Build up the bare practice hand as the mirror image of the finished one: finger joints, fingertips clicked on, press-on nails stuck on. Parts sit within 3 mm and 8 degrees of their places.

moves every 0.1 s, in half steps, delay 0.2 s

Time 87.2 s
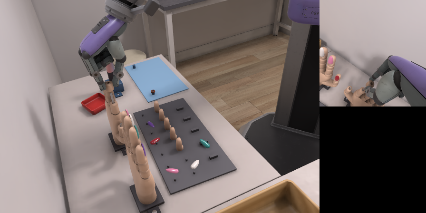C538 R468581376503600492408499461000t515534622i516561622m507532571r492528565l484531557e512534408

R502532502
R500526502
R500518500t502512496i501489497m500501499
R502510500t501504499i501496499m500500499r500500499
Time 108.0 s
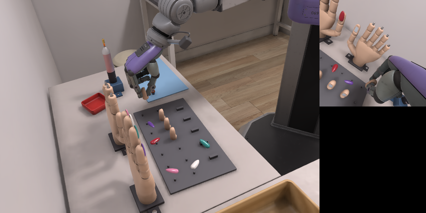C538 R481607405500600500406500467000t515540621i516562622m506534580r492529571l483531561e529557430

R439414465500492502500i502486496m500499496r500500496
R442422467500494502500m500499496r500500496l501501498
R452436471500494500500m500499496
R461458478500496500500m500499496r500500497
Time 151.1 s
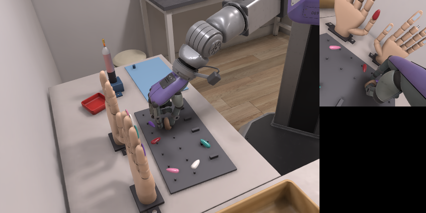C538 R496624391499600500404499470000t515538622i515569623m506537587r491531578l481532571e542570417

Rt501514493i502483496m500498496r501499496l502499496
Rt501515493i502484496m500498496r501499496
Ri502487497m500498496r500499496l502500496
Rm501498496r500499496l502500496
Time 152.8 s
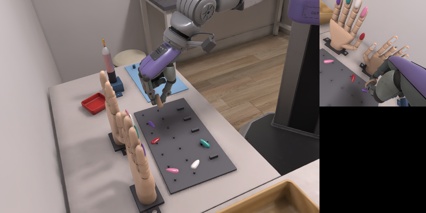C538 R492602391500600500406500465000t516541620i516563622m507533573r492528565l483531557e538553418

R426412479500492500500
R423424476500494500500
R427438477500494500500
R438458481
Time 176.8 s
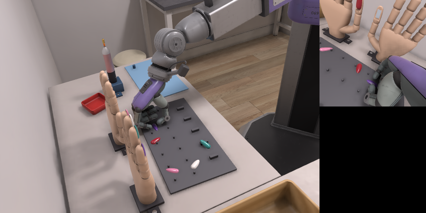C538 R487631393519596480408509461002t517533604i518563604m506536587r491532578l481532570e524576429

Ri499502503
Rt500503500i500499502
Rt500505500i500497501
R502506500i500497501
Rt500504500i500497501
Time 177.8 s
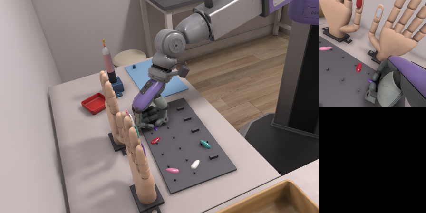C538 R487631393518596480408509461000t518537604i519557603m506536587r491532578l482532570e524576429

Rt500504498m500498496r500499496
Rt500504498i501494498m500498496r500499496l502500496
Rm500498496r500499496l501499496
Rm500499496r500499496l501499496
Rm500499496r500499496l501499496
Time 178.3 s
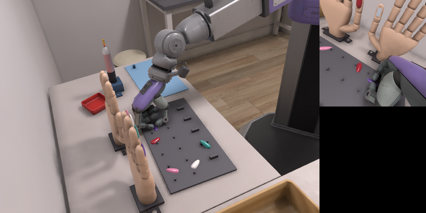C538 R487631393518596480408509461000t518538603i520557603m506534582r491531574l483531566e524576429

Rm500499496r500499496l501500496
Rm500499496r500499496
Rm500499496r500499496l500500498
Ri500495498m500499496r500500496l500501498
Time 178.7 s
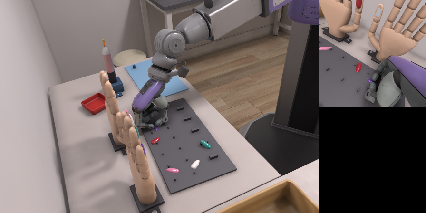C538 R487631393518596480408509461000t518538603i520557603m507533577r492529570l484530560e524576429

Rt499503498i500496498m500500497r500500496
Rl500501500
Rt500502499m500501500r500501498l501500502
Ri501497499m500501501r500501500l501500503
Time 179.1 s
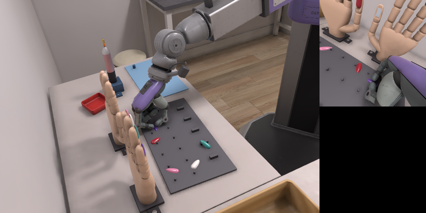C538 R487631393518596480408509461000t518538603i519557603m507532572r492529566l483531557e524576429

R502504500t500501499m500501502l501500504
R502502500m500501503r500500501
R502500500i500497499l500500504
Rm500500503r500500501
R500498500
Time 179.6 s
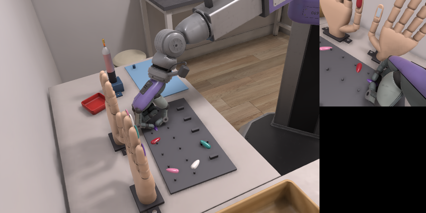C538 R487631393518596480408509461000t518538603i520557603m507533574r492530568l483531559e524576429

hold
R500496500l501500502
R502494502m500501501r499500500
R502494502
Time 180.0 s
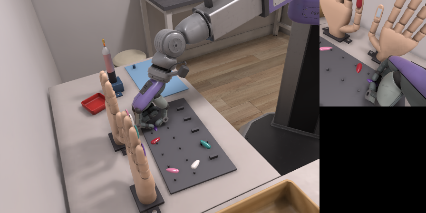C538 R487631393519596480409509461000t518538604i519557603m507533576r492530569l483531561e524576429

R502492502t499501499
R500488500
R500484500
hold
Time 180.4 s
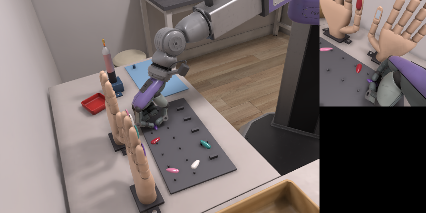C538 R487630393519596480408509461000t518538604i519557603m507534577r492530570l483531562e524575429

hold
hold
R502492502496502501500
R500484502491506505500
R500480502485512508500
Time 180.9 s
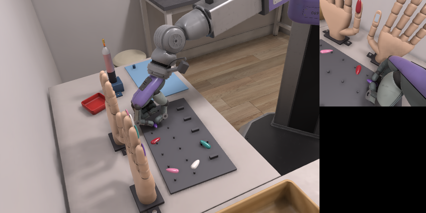C538 R487628393519596480409509461000t517538604i519557603m507534577r492530570l483531562e524574429

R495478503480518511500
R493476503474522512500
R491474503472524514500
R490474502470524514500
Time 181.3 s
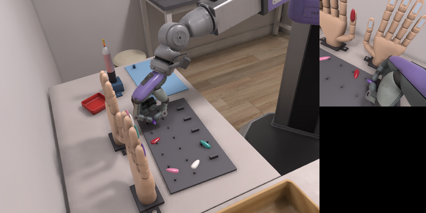C538 R486625393512595470405502467000t517538604i519557603m507534577r492530570l483531562e528573432

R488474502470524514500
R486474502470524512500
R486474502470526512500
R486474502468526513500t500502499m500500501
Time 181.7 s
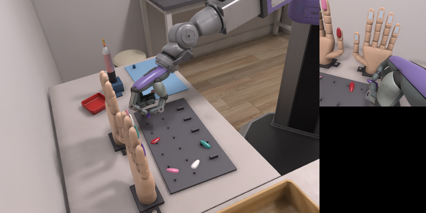C538 R483619393497586450402488485000t517538604i519557603m507534577r492530570l483531562e534576436

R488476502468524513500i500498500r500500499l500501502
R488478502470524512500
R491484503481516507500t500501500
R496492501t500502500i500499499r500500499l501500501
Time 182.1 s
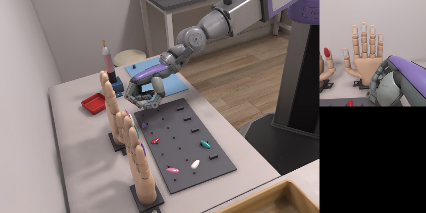C538 R480614392480573434403479506000t517539603i520554602m507534578r492530570l483531562e538579437

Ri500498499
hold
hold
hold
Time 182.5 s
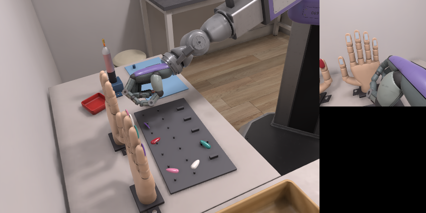C538 R478612392473566430404477515000t517540603i520553602m507534578r492530571l483531563e540581437

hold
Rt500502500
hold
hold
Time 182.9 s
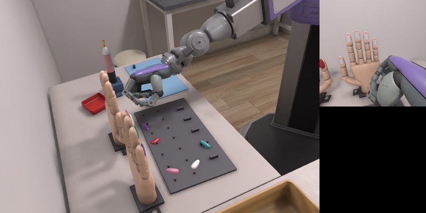C538 R478612392473566430404476515000t517540603i520553602m507534578r492530571l483531563e540581437

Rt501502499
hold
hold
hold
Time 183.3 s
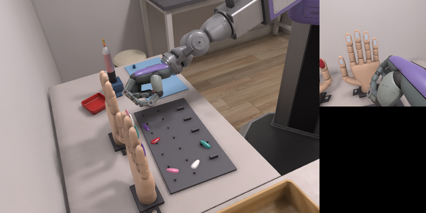C538 R478612392473566430404476515000t517541603i520553602m507534578r492530571l483531563e540581437

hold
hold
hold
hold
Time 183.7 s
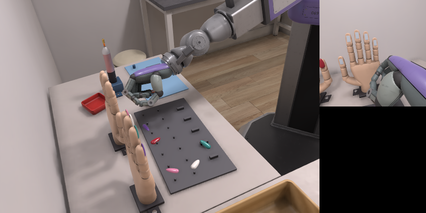C538 R478612392473566430404476515000t518541603i520553602m507534578r492530571l483531563e540581437

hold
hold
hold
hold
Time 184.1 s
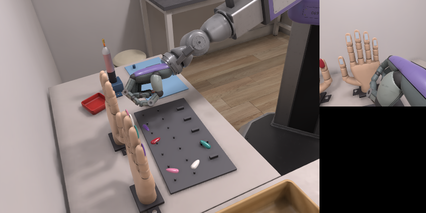C538 R478612392473566430404476515000t518541603i520553602m507534578r492530571l483531563e540581437

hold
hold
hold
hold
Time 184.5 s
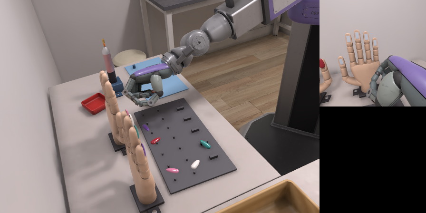C538 R478612392473566430404476515000t518541603i520553602m507534578r492530571l483531563e540581437

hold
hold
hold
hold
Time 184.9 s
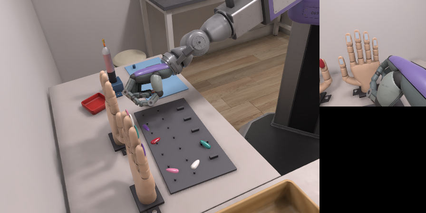C538 R478612392473566430404476515000t518541603i520553602m507534578r492530571l483531563e540581437

Rt500501499
Rt500498500i500503500m500501503r500500502l500500502
Rt500494502i499508502m500502507r500500505l500501506
Rt500492502i499510502m499502507r499502507
Rt500493502r500501503l500501506
Rt500496500i499504501m500501503r500501502l500501502
Rt500499499l500501502
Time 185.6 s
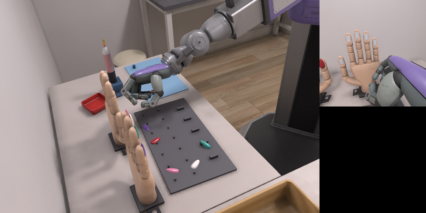C538 R478612392473566430404476515000t517535605i519561604m506535585r491531577l482532568e540581437

hold
R504496501t500498499i500502500
R508492503504498499500t500494501i499506500
R512490504510494498500t500491501i499509500
R512494504517490494500t499490501i498510500
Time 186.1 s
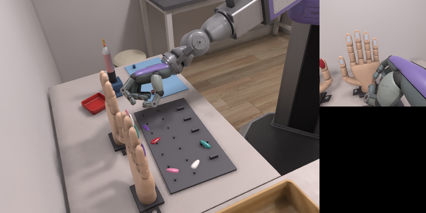C538 R479611392473566430404476514003t518532604i518564605m507536587r492531578l482532570e540581437

R512498504526486492500t499489502i499511500
R511502506532482489500t498488504i498511505
R514502504534482489500t498488508i498511510
R514504502534482489500t499489512i499511514
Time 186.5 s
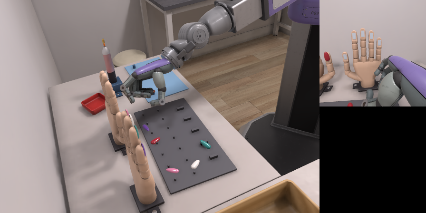C538 R481611393482577439402479504022t517519606i517577605m507536587r492531578l482532570e540576437

R514504502534480487500t500493511i500505511
R514506502534480487500t500496507i501503506
R514506502534480489500t500498503i500501502
R514508502536480489500
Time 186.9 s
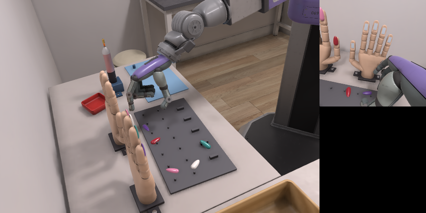C538 R484613395496590458402489486041t516507619i515588620m507536587r492531578l482532570e536569435

R514508500536480489500
R512508500534480489500
R512510500532482489500
R510510500530484488500
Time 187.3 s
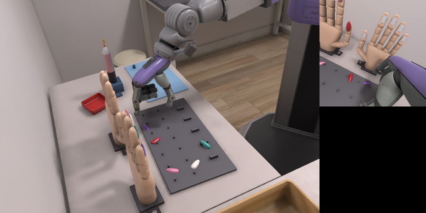C538 R488615396507598481404501472043t515505621i515590621m507536587r492531578l482532570e532564429

R508508499526486490500
R506506501519488493500
R504504501513492496500
hold
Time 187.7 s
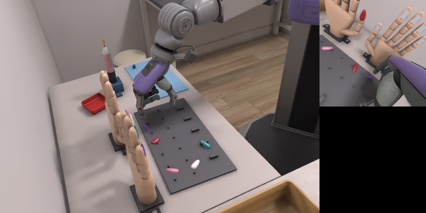C538 R490617396515599502408515463043t515505621i515590621m507536587r492531578l482532570e528562422

hold
hold
R500508500
R500520500
R500526500
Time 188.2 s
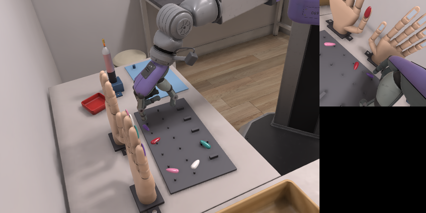C538 R490618397516598507409517461043t515505621i515590621m507536587r492531578l482532570e527561420

R500524500
R500518500
R500512500
R500508500
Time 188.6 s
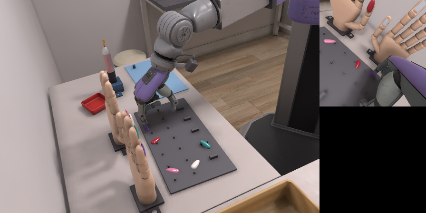C538 R490623396516598506409517461043t515505621i515590621m507536587r492531578l482532570e527565420

R502504500
R506500501
R510500500
R514500498
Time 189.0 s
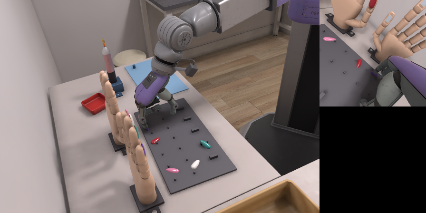C538 R490625396516599506409517461043t515505621i515590621m507536587r492531578l482532570e527567420

R519500497
R522500499
R522500503
R521498505
